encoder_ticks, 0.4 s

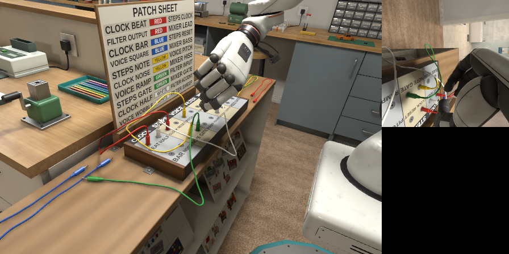R joints 22 3 129 -101 -81 15, 502 31 134, 62 27 -74, -46 88 -7, 7, tips 24 46 154, 25 88 157, 9 61 105, -14 57 94, -30 55 84. Torso joints 459. Base. Camera 234 579 421, 40 -76 -51, -87 -50 6
2302,2085,3519,901,1123,2224,7,24,46,154,25,88,157,9,61,105,-14,57,94,-30,55,84,459,0,0,2048

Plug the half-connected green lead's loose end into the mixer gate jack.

2236,2025,3570,925,1275,2364,7,24,46,154,25,88,157,9,61,106,-14,57,94,-30,55,84,459,0,0,2048
